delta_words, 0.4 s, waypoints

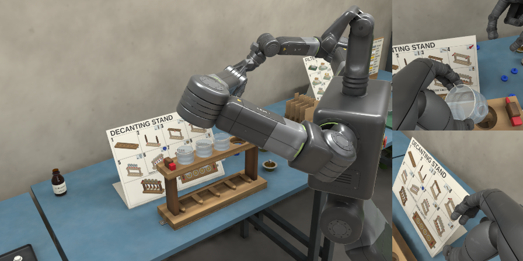R 113 563 1406, -19 90 -38, -89 0 45, 41, tips 15 19 125, 24 74 125, 6 75 125, -10 40 66, -21 39 59. L 87 566 1238, 33 89 32, 71 -2 -70, 49, tips 15 -13 124, 24 -77 125, 6 -77 125, -10 -43 56, -22 -42 51. Base. Camera 910, -2 45 89, 100 4 0

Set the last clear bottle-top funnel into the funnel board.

R right 0 tipaway 0 close 1t500501500i500500500m500500500r500500500l500500499 L right 31 down 8 away 28 tipnear 14 cw 10 tipleft 19 close 15t501486498i499506499m500508498r500501500l501500500 B500500500
